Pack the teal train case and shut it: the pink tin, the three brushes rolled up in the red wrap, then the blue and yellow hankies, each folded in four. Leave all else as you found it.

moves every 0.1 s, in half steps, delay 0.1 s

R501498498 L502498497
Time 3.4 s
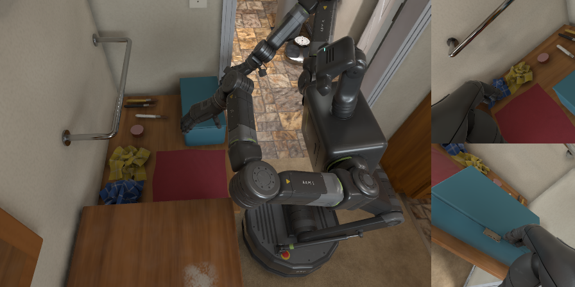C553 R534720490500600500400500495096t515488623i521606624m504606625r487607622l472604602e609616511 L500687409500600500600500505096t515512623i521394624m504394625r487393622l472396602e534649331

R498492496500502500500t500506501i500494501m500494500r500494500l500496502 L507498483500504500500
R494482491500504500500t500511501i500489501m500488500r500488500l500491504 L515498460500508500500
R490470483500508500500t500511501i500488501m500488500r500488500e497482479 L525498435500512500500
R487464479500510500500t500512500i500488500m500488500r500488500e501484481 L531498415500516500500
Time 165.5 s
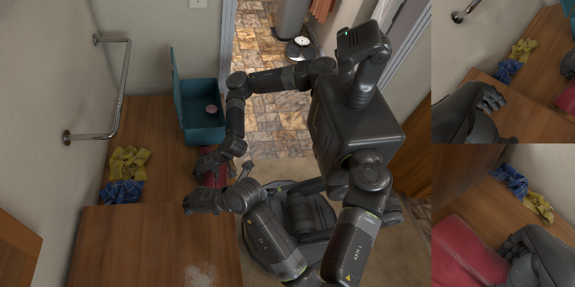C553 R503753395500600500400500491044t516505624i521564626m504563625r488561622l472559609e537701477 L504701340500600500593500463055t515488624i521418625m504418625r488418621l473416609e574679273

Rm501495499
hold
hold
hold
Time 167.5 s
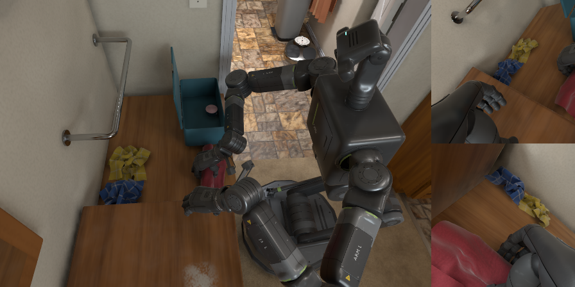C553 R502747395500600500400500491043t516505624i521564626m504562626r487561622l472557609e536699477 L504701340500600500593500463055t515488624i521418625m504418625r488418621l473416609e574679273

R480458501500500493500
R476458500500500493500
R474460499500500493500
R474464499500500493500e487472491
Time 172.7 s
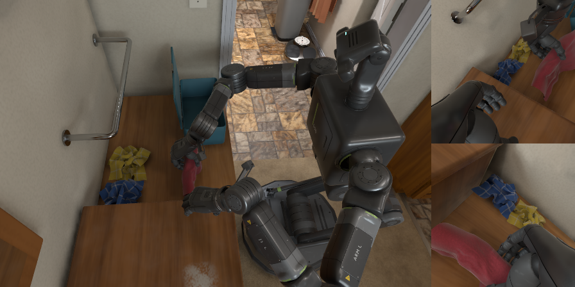C553 R485729395517598502402518491043t516505624i522563626m504562626r487561622l472556609e530685470 L504701340500600500593500463055t515488624i521418625m504418625r488418621l473416609e574679273

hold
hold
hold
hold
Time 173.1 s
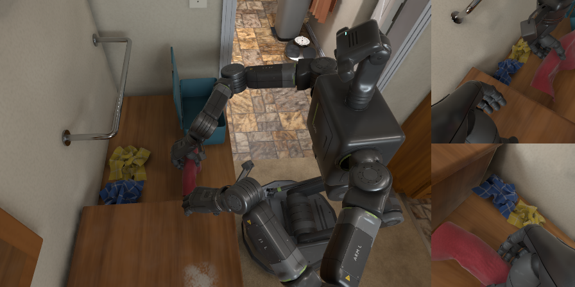C553 R485729395517598502402518492043t516505624i522563626m504562626r487561622l472556609e530685470 L504701340500600500593500463055t515488624i521418625m504418625r488418621l473416609e574679273

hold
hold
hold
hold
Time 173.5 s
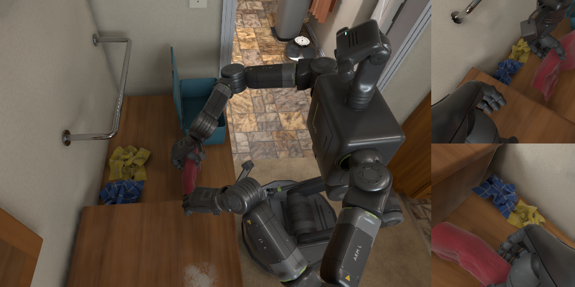C553 R485729395517598502402518492043t516505624i522563626m504562626r487561622l472556609e530685470 L504701340500600500593500463055t515488624i521418625m504418625r488418621l473416609e574679273

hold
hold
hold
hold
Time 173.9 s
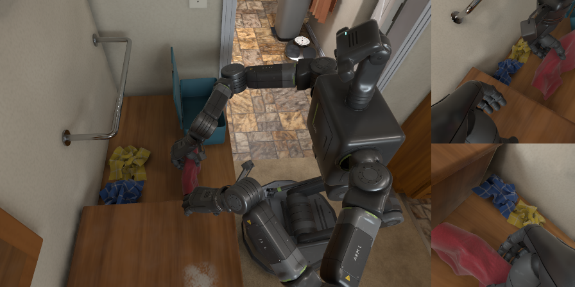C553 R485729395517598502402518491043t516505624i522563626m504562626r487561622l472556609e530685470 L504701340500600500593500463055t515488624i521418625m504418625r488418621l473416609e574679273

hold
R502502501
R503510502
R503516502
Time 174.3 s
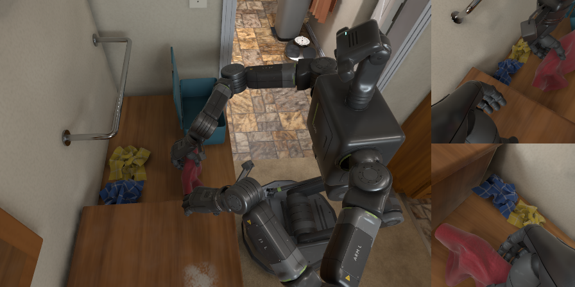C553 R485729395517598502402518492043t516505624i522563626m504562626r487561622l472556609e530686470 L504701340500600500593500463055t515488624i521418625m504418625r488418621l473416609e574679273

R506518502
R506518502
R506518502
R506518502
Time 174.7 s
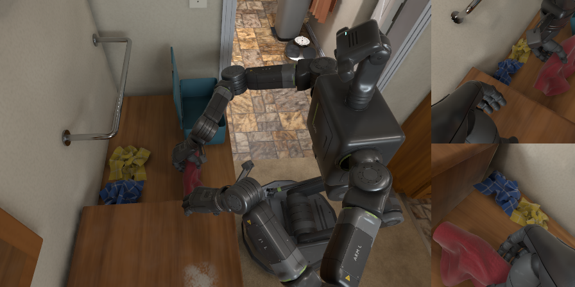C553 R486733395518598502402518492043t516505624i522563626m504562626r487561622l472556609e530688470 L504701340500600500593500463055t515488624i521418625m504418625r488418621l473416609e574679273

R511518502
R518516502501500503500
R521516502
R523516501499500504500e504506508
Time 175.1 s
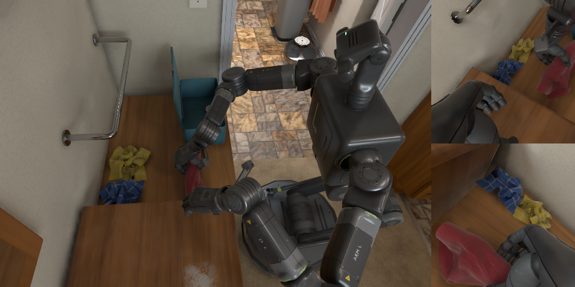C553 R488737395516599502402517492043t516505624i522563626m504562626r487561622l472556609e531690471 L504701340500600500593500463055t515488624i521418625m504418625r488418621l473416609e574679273

R525516502499500504500
R525514502499500504500
R524514504499500504500
R522512503499500504500
